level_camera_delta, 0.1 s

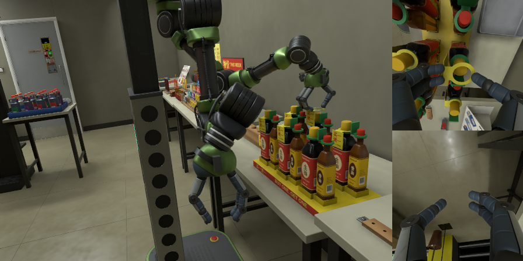R 19 340 501, 3 98 -21, 99 -1 10, 42, tips 0 -30 145, 12 29 147, -12 29 146. L 422 260 992, 2 100 1, 97 -2 25, 44, tips 0 32 130, 12 -30 130, -12 -29 131. Base. Camera 536, -3 29 96, 99 10 0

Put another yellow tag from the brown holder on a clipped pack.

R500500500500500500501t500501500i500500500m500500500 L498510501503500499485t500496499i500501500m500504498 B500500500
